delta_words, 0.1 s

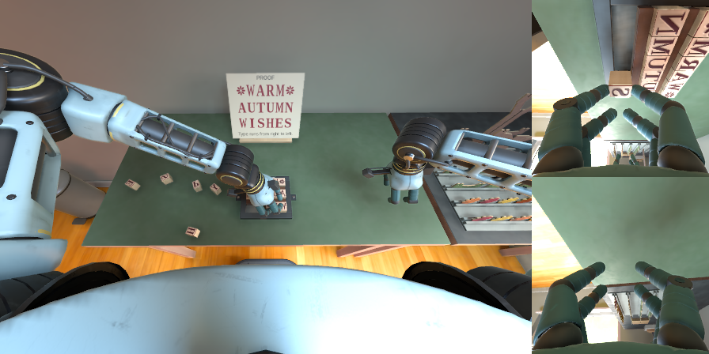R 380 468 223, 39 92 -4, 12 -1 99, 39, tips 18 -27 131, 19 27 131, -19 28 131, -19 -27 131. L 25 507 201, 39 92 0, 0 0 100, 25, tips 18 21 131, 19 -21 131, -19 -12 129, -19 12 128. Base. Head 0 60. Camera 587, 0 87 50, 100 0 0

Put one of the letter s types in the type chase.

R right 0 open 1t500500500i500501500m500500500r500500500 L left 1 down 16 away 2 tipaway 0 close 15t500494498i500509497m500500500r500500500 B500500500 E501500
